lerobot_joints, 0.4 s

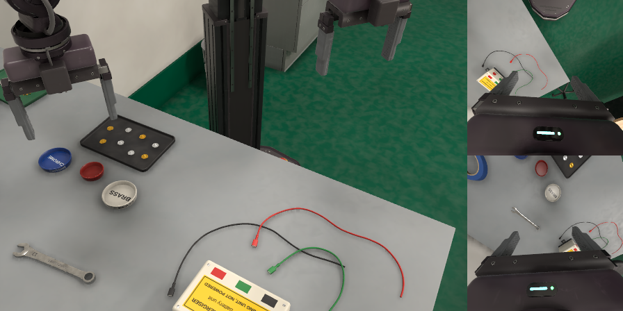R joints -17 123 9 98 -73 29 108, 437 -471 1064, 2 0 -100, -4 100 0, 110. L joints 126 1 -112 76 -78 40 163, 503 -29 1112, 0 0 -100, 0 100 0, 110. Torso joints 743. Camera 993 -419 1476, -67 25 -70, 35 94 0
{"right_j1.pos": -16.8, "right_j2.pos": 123.3, "right_j3.pos": 8.8, "right_j4.pos": 98.2, "right_j5.pos": -73.1, "right_j6.pos": 29.1, "right_j7.pos": 108.1, "right_grip.pos": 100, "left_j1.pos": 125.7, "left_j2.pos": 0.5, "left_j3.pos": -112.5, "left_j4.pos": 76.1, "left_j5.pos": -78.1, "left_j6.pos": 39.6, "left_j7.pos": 162.6, "left_grip.pos": 100, "t1.pos": 742.9}

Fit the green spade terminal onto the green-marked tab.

{"right_j1.pos": -15.5, "right_j2.pos": 117.3, "right_j3.pos": 8.3, "right_j4.pos": 100.2, "right_j5.pos": -70.9, "right_j6.pos": 20.5, "right_j7.pos": 96.5, "right_grip.pos": 100, "left_j1.pos": 125.7, "left_j2.pos": 0.5, "left_j3.pos": -112.5, "left_j4.pos": 76.1, "left_j5.pos": -78.1, "left_j6.pos": 39.6, "left_j7.pos": 162.6, "left_grip.pos": 100, "t1.pos": 743.1}
